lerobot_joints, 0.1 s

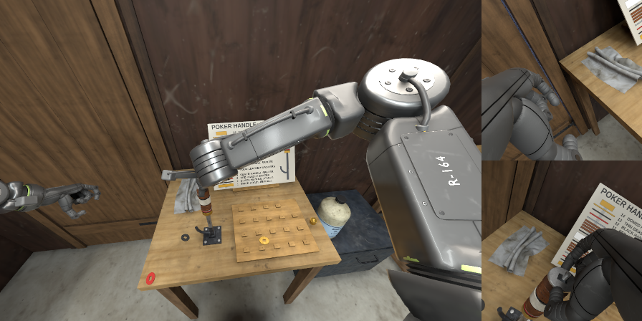R joints 120 21 -111 120 67 -67 118, 464 30 275, 4 23 -97, 100 -9 2, 12, tips 14 22 91, 14 55 92, 5 38 53, -9 36 47, -18 35 43. L joints 84 79 -89 93 110 -49 -3, 524 370 201, -9 -33 -94, -97 25 0, 25, tips 13 -13 91, 14 -65 92, 5 -36 62, -8 -33 56, -18 -33 50. Torso joints 719. Base. Camera 138 -16 621, 76 -16 -62, -21 -98 0
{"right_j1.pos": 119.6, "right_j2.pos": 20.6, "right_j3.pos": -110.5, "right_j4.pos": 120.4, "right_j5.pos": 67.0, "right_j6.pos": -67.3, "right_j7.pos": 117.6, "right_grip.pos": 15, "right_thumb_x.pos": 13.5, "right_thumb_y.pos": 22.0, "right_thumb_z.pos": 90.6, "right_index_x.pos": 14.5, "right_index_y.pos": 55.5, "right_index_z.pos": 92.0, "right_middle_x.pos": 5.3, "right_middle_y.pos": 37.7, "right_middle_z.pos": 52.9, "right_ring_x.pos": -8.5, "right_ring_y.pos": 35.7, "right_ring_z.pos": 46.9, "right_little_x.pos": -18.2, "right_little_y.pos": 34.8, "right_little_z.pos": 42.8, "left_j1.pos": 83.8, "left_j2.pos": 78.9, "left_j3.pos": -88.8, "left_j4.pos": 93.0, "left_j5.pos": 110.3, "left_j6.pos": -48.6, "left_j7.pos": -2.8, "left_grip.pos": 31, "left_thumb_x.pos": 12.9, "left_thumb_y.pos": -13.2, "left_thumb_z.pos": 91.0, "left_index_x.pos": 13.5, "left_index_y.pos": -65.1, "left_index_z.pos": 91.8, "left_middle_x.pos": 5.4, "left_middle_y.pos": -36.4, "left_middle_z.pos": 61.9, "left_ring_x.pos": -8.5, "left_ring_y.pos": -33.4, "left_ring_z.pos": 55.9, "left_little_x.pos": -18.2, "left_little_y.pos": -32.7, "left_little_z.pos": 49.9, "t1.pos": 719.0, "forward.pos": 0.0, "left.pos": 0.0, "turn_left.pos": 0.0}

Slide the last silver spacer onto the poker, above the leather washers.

{"right_j1.pos": 118.5, "right_j2.pos": 20.5, "right_j3.pos": -111.2, "right_j4.pos": 120.8, "right_j5.pos": 65.2, "right_j6.pos": -67.2, "right_j7.pos": 118.7, "right_grip.pos": 0, "right_thumb_x.pos": 13.6, "right_thumb_y.pos": 26.9, "right_thumb_z.pos": 88.7, "right_index_x.pos": 15.7, "right_index_y.pos": 49.0, "right_index_z.pos": 89.1, "right_middle_x.pos": 5.3, "right_middle_y.pos": 37.2, "right_middle_z.pos": 53.6, "right_ring_x.pos": -8.7, "right_ring_y.pos": 35.9, "right_ring_z.pos": 46.6, "right_little_x.pos": -17.6, "right_little_y.pos": 34.0, "right_little_z.pos": 43.5, "left_j1.pos": 83.8, "left_j2.pos": 78.9, "left_j3.pos": -88.8, "left_j4.pos": 93.0, "left_j5.pos": 110.3, "left_j6.pos": -48.6, "left_j7.pos": -2.8, "left_grip.pos": 32, "left_thumb_x.pos": 12.9, "left_thumb_y.pos": -13.1, "left_thumb_z.pos": 91.0, "left_index_x.pos": 13.9, "left_index_y.pos": -65.3, "left_index_z.pos": 91.7, "left_middle_x.pos": 5.4, "left_middle_y.pos": -37.0, "left_middle_z.pos": 61.4, "left_ring_x.pos": -8.5, "left_ring_y.pos": -33.3, "left_ring_z.pos": 55.8, "left_little_x.pos": -18.0, "left_little_y.pos": -32.7, "left_little_z.pos": 50.0, "t1.pos": 719.0, "forward.pos": 0.0, "left.pos": 0.2, "turn_left.pos": 0.0}
